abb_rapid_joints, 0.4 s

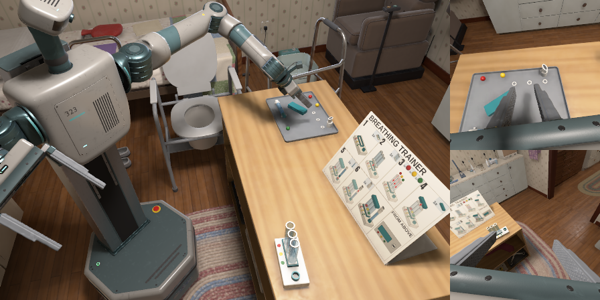R joints 90 66 -40 144 -93 92 77, 483 -264 1251, 74 27 -62, 12 -95 -28, 128. L joints 77 95 -100 104 -137 56 84, 474 773 880, 38 50 -78, 79 -61 0, 42. Torso joints 697. Base. Camera 975 -360 1780, -48 53 -70, 79 61 -7
T_ROB_R: MoveAbsJ [89.8,65.7,-40.0,144.0,-93.5,91.6,77.3], vmax, fine, tool0;
T_ROB_R: g_MoveTo 128.0;
T_ROB_L: MoveAbsJ [76.6,94.7,-99.6,104.0,-137.2,55.6,83.9], vmax, fine, tool0;
T_ROB_L: g_MoveTo 41.6;
Set_torso [697.1];
Set_base [0.0,0.0,0.0];

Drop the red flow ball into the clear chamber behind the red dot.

T_ROB_R: MoveAbsJ [90.2,65.5,-39.9,143.8,-93.2,91.9,77.2], vmax, fine, tool0;
T_ROB_L: MoveAbsJ [74.0,97.7,-102.8,89.5,-131.9,40.3,74.9], vmax, fine, tool0;
Set_torso [694.4];
Set_base [0.1,-0.2,0.0];
